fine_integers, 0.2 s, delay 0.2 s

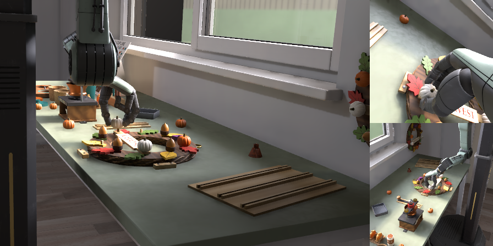R 237 194 70, 0 1 -100, 98 -19 0, 30, tips 21 29 149, 31 78 150, 7 78 150, -13 51 68. Base. Camera -261 -1231 380, 45 87 -20, 89 -45 5
23674,19398,6958,-24194,-19977,-94,3007,2052,2852,14915,3066,7775,15019,729,7762,14968,-1348,5142,6761,0,0,0

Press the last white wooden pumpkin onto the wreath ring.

23683,19419,6540,-24183,-19978,-97,1552,2256,4866,14474,2921,6692,14729,793,6907,14686,-1343,5059,6814,23,0,4
